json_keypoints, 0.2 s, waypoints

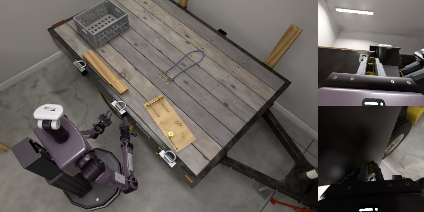R 475 78 638, 53 77 -36, -58 2 -81, 18. L 424 203 658, 67 0 74, 0 -100 0, 23. Base. Camera 116 -622 2246, 36 33 -88, 73 -68 4
{"right": {"points": [411.7, -13.9, 681.7, 486.5, 77.7, 653.7, 464.2, 78.3, 622.5]}, "left": {"points": [343.6, 203.1, 569.3, 424.2, 181.5, 658.1, 424.2, 224.5, 658.2]}, "base": [0.0, 0.0, 0.000]}

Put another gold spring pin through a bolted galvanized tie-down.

{"right": {"points": [416.9, -11.8, 688.3, 482.3, 80.2, 646.5, 468.6, 80.7, 631.3]}, "left": {"points": [344.0, 203.4, 569.5, 424.3, 192.8, 658.6, 424.5, 212.8, 658.6]}, "base": [-0.2, 0.5, 0.000]}
